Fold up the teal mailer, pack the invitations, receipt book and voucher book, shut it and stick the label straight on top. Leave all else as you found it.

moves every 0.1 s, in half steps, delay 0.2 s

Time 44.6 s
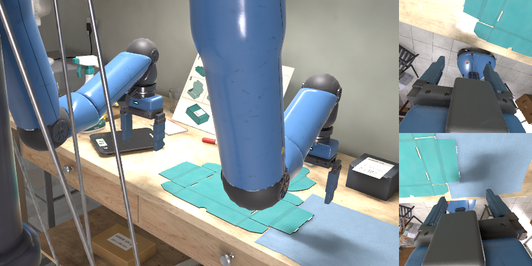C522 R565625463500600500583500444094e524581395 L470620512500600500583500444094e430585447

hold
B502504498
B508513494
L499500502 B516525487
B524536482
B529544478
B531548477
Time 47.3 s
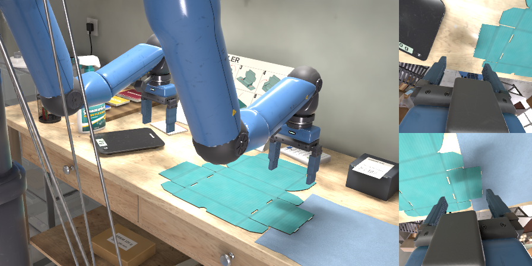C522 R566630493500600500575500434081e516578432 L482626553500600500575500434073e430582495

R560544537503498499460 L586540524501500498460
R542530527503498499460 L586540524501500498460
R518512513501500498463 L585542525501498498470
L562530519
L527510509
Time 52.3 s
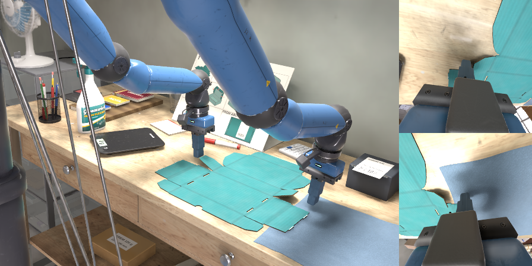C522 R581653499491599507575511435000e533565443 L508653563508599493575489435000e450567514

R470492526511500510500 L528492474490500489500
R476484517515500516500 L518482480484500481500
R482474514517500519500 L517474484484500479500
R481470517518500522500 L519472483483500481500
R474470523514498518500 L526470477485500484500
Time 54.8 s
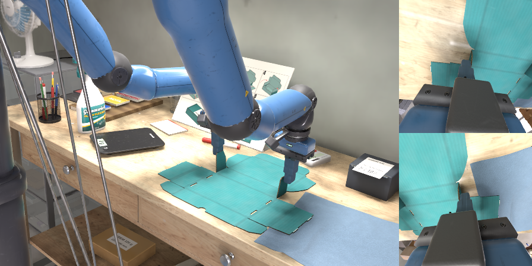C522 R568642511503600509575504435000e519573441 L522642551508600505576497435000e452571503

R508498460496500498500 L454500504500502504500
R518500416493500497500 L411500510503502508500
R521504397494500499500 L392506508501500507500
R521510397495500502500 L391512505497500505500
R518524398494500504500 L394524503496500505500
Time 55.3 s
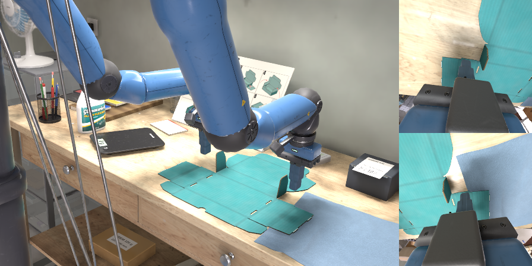C522 R571642496504600505576501434000e517578432 L507643552505600505575500434000e442577499

R516536406493500505500 L405534503495500506500
R511544432494500504500 L433544501495500506500
R503546461495500502500 L461546497496500505500
R496536485 L486538493
R496522500 L500524496
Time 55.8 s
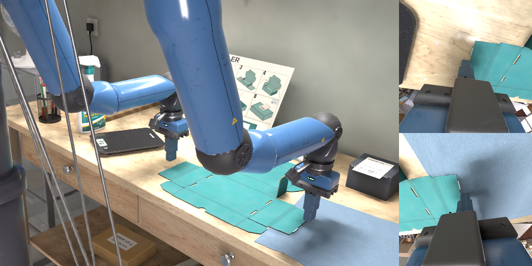C522 R574652475500600500576500435000e514581423 L485652552500600501575500434000e431582495

R493512505500500500500 L505510494
R492504507 L508502493
R490504506 L511502492
R492504507 L510502494
R496502505
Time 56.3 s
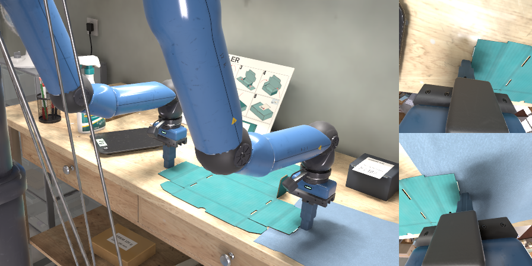C522 R572655476500600500576500434000e514581423 L486655551500600501575501434000e431582495

L506500496
R496498503 L507498495
R496494505 L507494495
R493488505 L509486495
R491484505 L509482495
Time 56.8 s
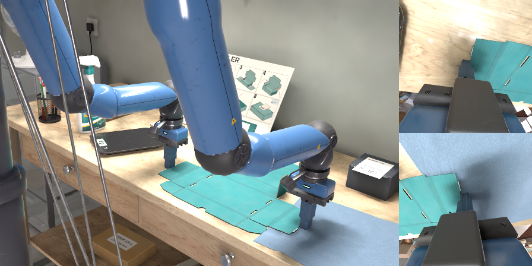C522 R572654476501600500575499434000e514582423 L486655551499600501575501434000e431582494

R490482506 L508480493
R489482508 L509480491
R489482510 L511480492
R487484509 L513482491
R486484511 L514482489
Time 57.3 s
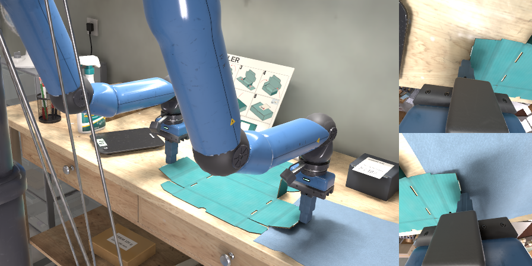C522 R571649477501600500575499434000e513582423 L487650550499600501575502434000e431582494

R485484513 L515482487
R482484514 L518484486
R482486514 L518486486
R482488514 L518488486
R486492511 L514490489
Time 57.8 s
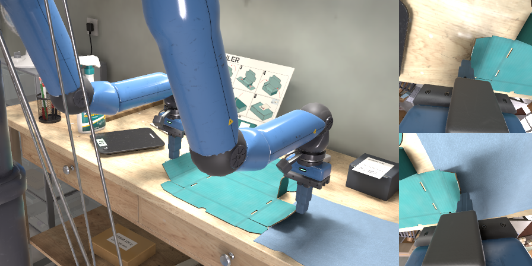C522 R569644479501600500575499434000e512582423 L490645547499600501575501434000e432582493

R506500492 L495498506
R524506469 L468504520
R504498442503500499500 L444498497502498496500
R467488426506500496500 L430490456504500495500
R424496432 L440496416504500495500
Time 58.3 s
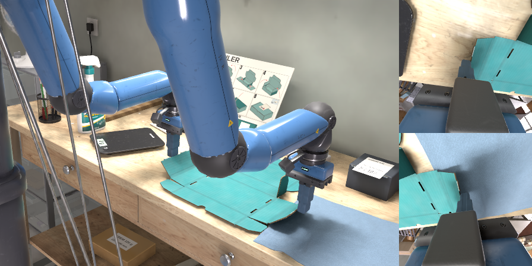C522 R570644474501600501575500434000e510583419 L485644548500600501576500434000e427584491

R404508450 L463506398
R433510472 L484508432
R478504494500500500500 L497506479
hold
R505504504
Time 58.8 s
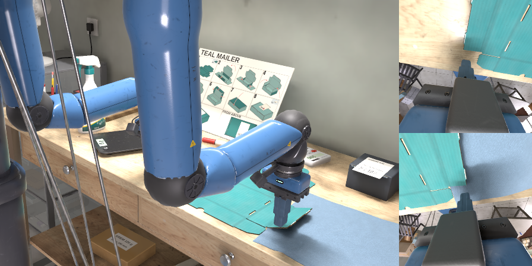C522 R553644462503600503575500434000e495587406 L475644530503600504575500434000e414587476

hold
hold
R495496496 L495496496
L497496496
hold
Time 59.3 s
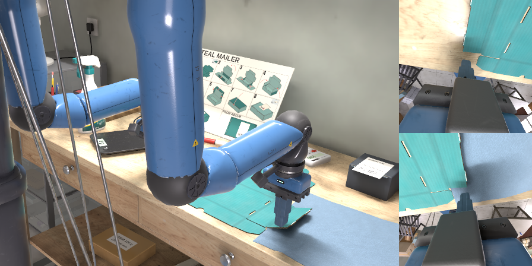C522 R553644463502600503575500434000e495587406 L476644530502600503576500434000e414587477

hold
R500500500 L500500500
hold
R493508501 L503510495
R478540509496502503500 L511542486496502503500
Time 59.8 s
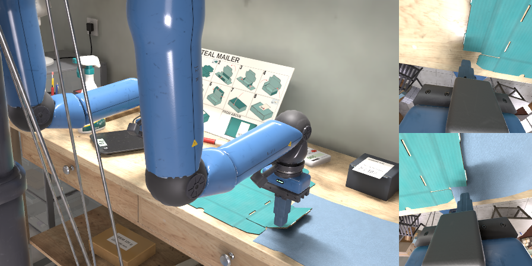C522 R553644463502600503575500434000e495587406 L476644530502600503576500434000e414587476

R466562515494502504500 L518562480496502505500
R475548515496500503500 L517548484496502503500
R489526510 L511524490
R492510507 L511508492500500500500
R490504506 L511502492
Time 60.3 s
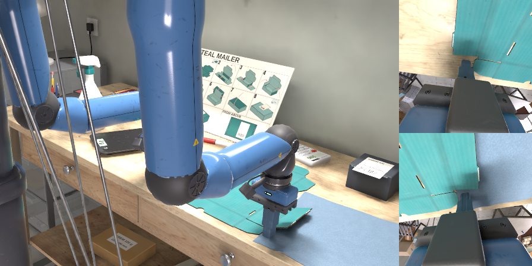C522 R548655466500600500575500434000e495587407 L479655527500600500575500433000e416587478

R489504508 L511502492
R492504507 L511502492
R496502505
R496500503 L508498493
R496496503 L508494493
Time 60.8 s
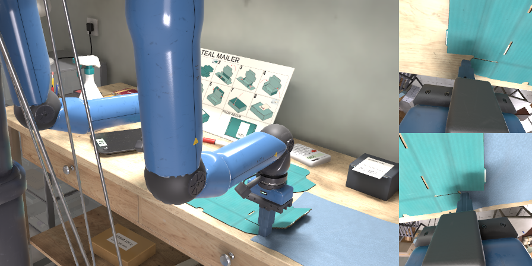C522 R546655467501600500575499434000e495587407 L480655526499600501575501434000e417587478

R496490505 L507488495
R493484505 L507482495
R489478508 L508478493
R487474509 L511476492
R486474511 L512474488
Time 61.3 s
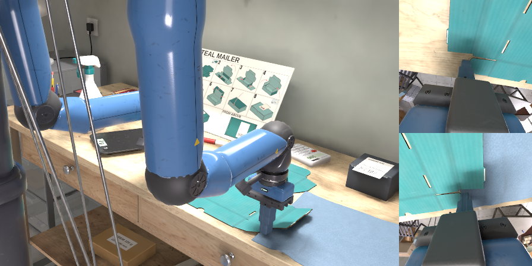C522 R546652467501600499575499434000e495587406 L481652525499600502575502434000e417587478

R485476513 L515472487
R484476515 L519474484
R481478517 L519478483
R481480517 L519480483
R480484519 L521484484
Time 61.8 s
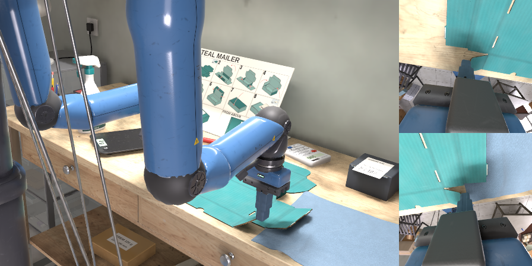C522 R543644470501600499575499434000e494587407 L484644522499600501575502434000e418587478

R486490511 L514488489
R514496489 L488496512
R539508465503500504500 L462508533497500496500
R548532456507500508500 L449532542493500492500
R541550460510500511500 L453552537490500489500
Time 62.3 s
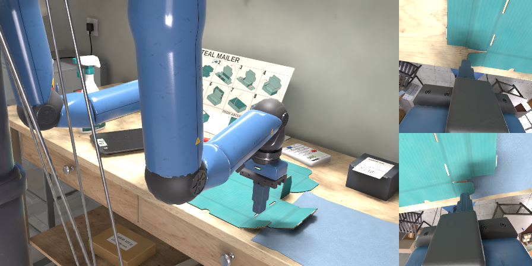C522 R545643469499600501575501434000e495587407 L483643524501600500575499433000e417587478

R522554477510500511500 L477556520490500489500
R502546501509500509500 L500546500493500492500
R482526520506500505500 L521524484496500494500
R471504528505500504500 L531504473495500493500
R472490522510500511500 L526492475488500488500
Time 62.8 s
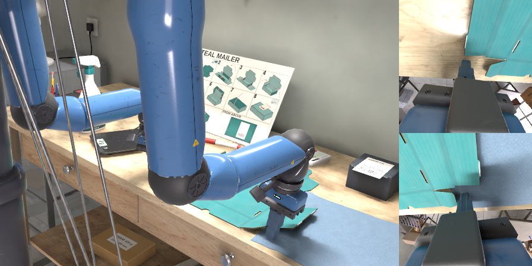C522 R548654466490599509574514435000e496587406 L479654527509599492574488434000e415587478

R479482516516500519500 L518482482484500481500
R481474516519500520500 L516474485484500479500
R480470519517500519500 L522470482483500481500
R473470525513500515500 L530470474485500484500
R465474532509500509500 L535474468492500489500
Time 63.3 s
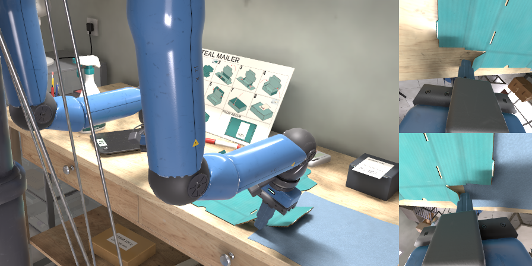C522 R542649471475594522571533438000e496587406 L485649521525595479570467437000e414587478

R456484536504502497500 L541484462504498497500
R452498539499504488500 L547498458512496503500
R455516538495504482500 L544516459518496509500
R461528535493502481500 L539528465518498509500
R473534525491500487500 L529532476511500510500
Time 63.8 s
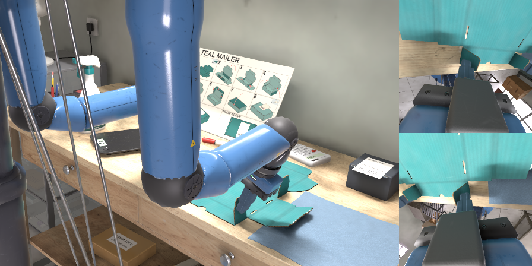C522 R531647481480595524571531437000e493587404 L496647511526595484572470437000e415587476

R484532515492500494500 L518530486505500509500
R494518508 L509518495
R503498499499500497500 L497500501504500502500
R514470489495500491500 L485470513510500507500
R528448474491500482500 L470448526516500512500
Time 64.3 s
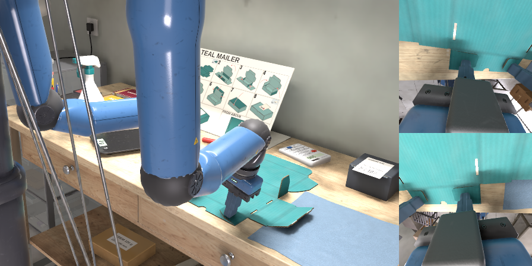C522 R527652484487597519573522435000e493587406 L500653508520598490573479435000e418587477

R543448461486500478500 L457450539519500516500
R545464457485500480500 L451464541517500515500
R528482474 L470482526509500509500
R511496492497500496500
L500500500502500501500
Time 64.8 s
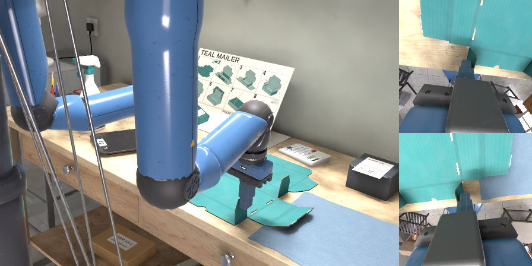C522 R536642476502600509575504434000e492587403 L491642516509600504575496434000e416587476

hold
L500500500
hold
hold
R501500503 L501502503
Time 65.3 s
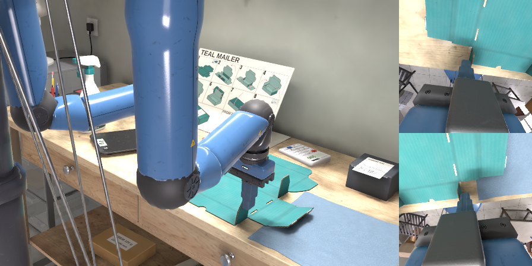C522 R536642476503600509575504434000e492587404 L491642516508600505575497433000e416587476

L503502504
hold
hold
hold
R504484497499476493540 L508476511509528491540
R507470495500450487540 L519454520518556482540
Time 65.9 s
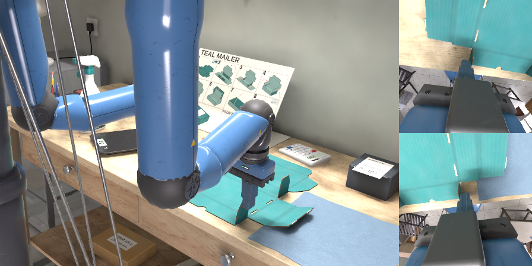C522 R536642477503600509575504434000e492587404 L491643517508600505575497433000e416587476

R506472496497440488540 L533458514515566483540
R503482499495438491540 L547472503511568486540
R502490501496438494540 L561486494507570490540
R502494501495438496540 L566496487503572493540
R499498502494438495529 L572502484503572493540
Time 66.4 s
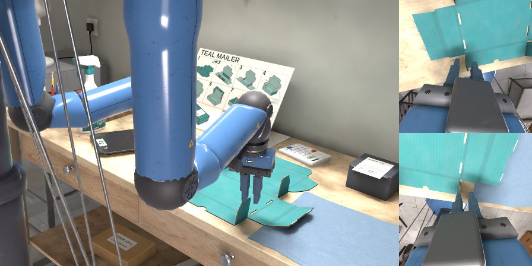C522 R537637476508599510597495476032e491587403 L500634519525597506530499405043e417587477

R499498502494438495500 L573510482501572494529
R497500501493438497500 L579526478501572494500
R496502503493440497500 L585540474499570493500
R496510505495444497500 L584550474498562495500
R496514503494450499500 L578552475497554496500
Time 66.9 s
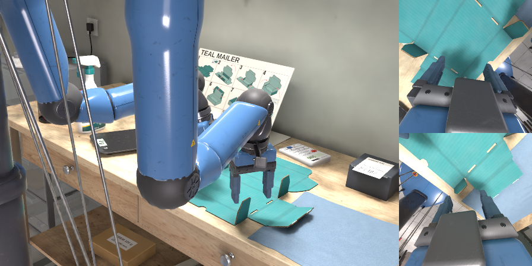C522 R537636476506599508594491534068e492587404 L521638514529595488463500407094e435583485

R492530507493454501500 L561552480497540496500
R486560515492460503500 L529546490499520497500
R488566521494470504500 L505540498
R498536519496486503500 L497534501
R508502515 L497522501
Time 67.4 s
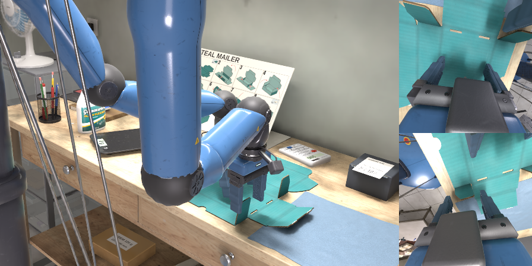C522 R535647479503600503570496571068e494587408 L536652509525594476432500427094e451575491

R515488516 L496522500
R520484518
R523482522
R525480527
R526480530
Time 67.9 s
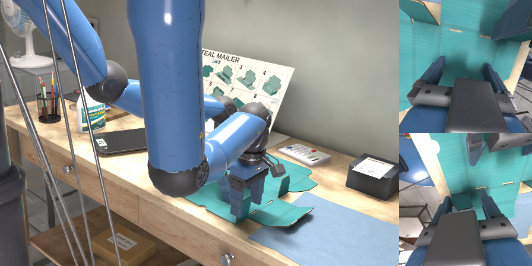C522 R537646483502600502567497574070e497586413 L536653509526594476432500427093e452574492

R530482534
R535486537
R538492541
R539502543
R539512543
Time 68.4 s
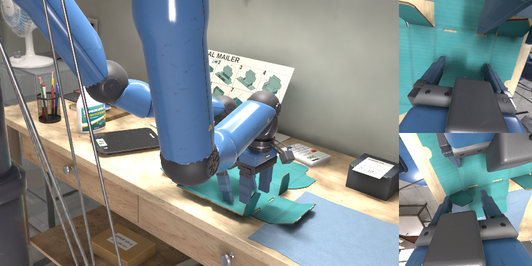C522 R543641489501600501568498574070e503584422 L536653509526594476432500426092e452574492

R535524537
R527526526 L495512497
R514520511 L495490497
L495454496
L499414497
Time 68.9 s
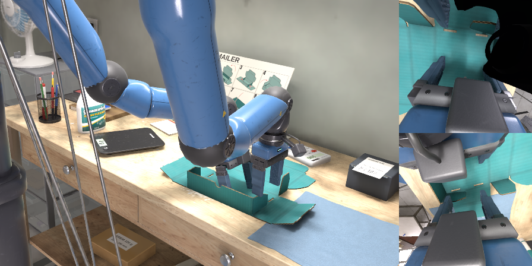C522 R551642499501600501568499574069e508581430 L536653510526594476432500426092e451575492

R501512498 L495416496
L486450491
L480484486
L478504481
L480530482
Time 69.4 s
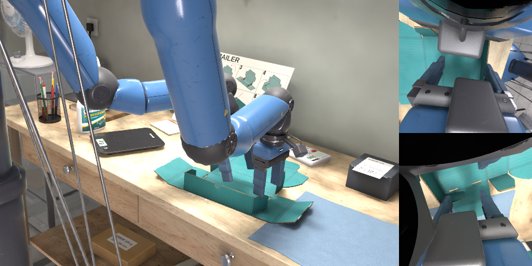C522 R551643499501600502568498574068e508581430 L533637507526594477432501426094e445579488

L489564490
L497576501
L505560507
L507542508
L505534504
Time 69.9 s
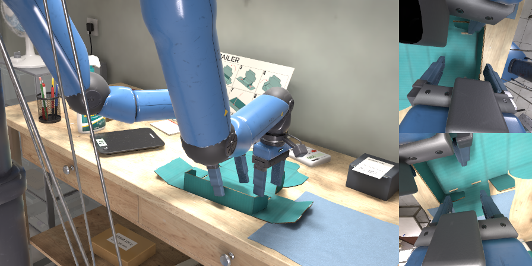C522 R551643499501600502568498574068e508581430 L530650505526594476432500427094e444579488

L504524502
hold
hold
L499520502
hold
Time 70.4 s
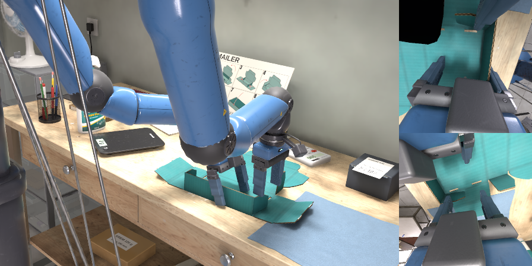C522 R551642499502600502568497574067e508581430 L531654505527594478432502426093e445579488

hold
R510492503
R518474513501498498500
R532476540511486490500 L500520500
R541490566521474484500
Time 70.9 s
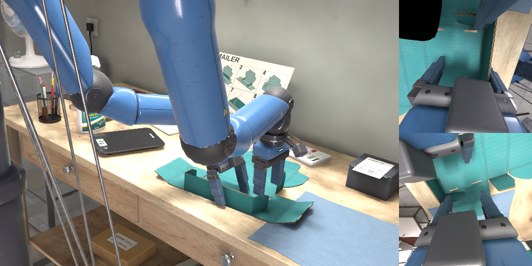C522 R552640499502600502568497574068e509580431 L531654506527594478432503426094e444579488

R546508580521480484500
R546526580517492488500
R533554556511498492500
R515576525
R502558501503502499500
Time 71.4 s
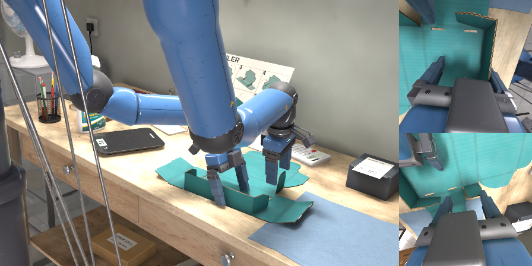C522 R562641516513597518555478580068e514576439 L531654506527594478432502426094e444579488

R495522491
R492500485
R488492479497500501500
R485488475494500504500
R482486473490500506500
